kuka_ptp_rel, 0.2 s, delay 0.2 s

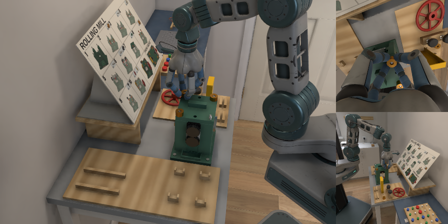R joints -53 42 9 111 0 60 124, 496 198 173, 0 0 -100, -39 -92 0, 21, tips 0 -20 157, 20 0 157, 0 20 158, -21 0 157. Torso joints 590. Base. Camera -187 835 849, 60 -49 -63, -63 -77 0

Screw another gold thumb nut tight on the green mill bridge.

PTP_REL {A1 2.87, A2 -3.88, A3 -1.15, A4 1.39, A5 -0.10, A6 -0.15, A7 -22.56}
GRIP(28.4)
SET_thumb({thumb_x 0.0, thumb_y -1.4, thumb_z 0.0})
SET_index({index_x 1.4, index_y 0.0, index_z 0.0})
SET_middle({middle_x 0.0, middle_y 1.7, middle_z 0.1})
SET_ring({ring_x -1.5, ring_y 0.0, ring_z 0.2})
